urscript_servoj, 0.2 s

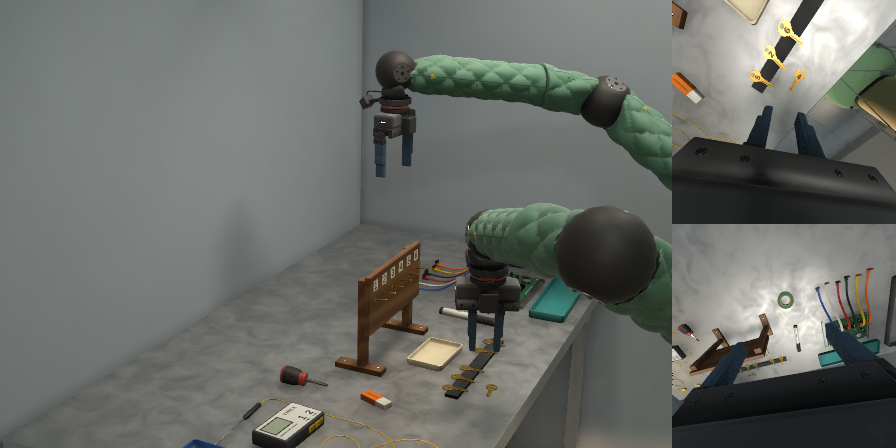R joints 124 14 -108 65 -57 97 -133, 884 1 333, 0 0 -100, 0 -100 0, 110. L joints -24 124 34 133 116 -74 -7, 533 303 110, -1 1 -100, -89 -46 0, 32. Torso joints 473. Camera -25 1736 803, 50 -82 -30, -85 -52 0
servoj([2.1709, 0.2516, -1.8765, 1.1286, -0.9957, 1.6970, -2.3162]) # right
rq_move(0) # right
servoj([-0.4150, 2.1596, 0.5872, 2.3269, 2.0274, -1.2868, -0.1167]) # left
rq_move(180) # left
set_torso([0.473])

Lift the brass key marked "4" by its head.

servoj([2.1715, 0.2519, -1.8760, 1.1300, -0.9954, 1.6967, -2.3151]) # right
servoj([-0.5099, 2.2122, 0.6188, 2.3539, 1.9774, -1.1938, -0.1940]) # left
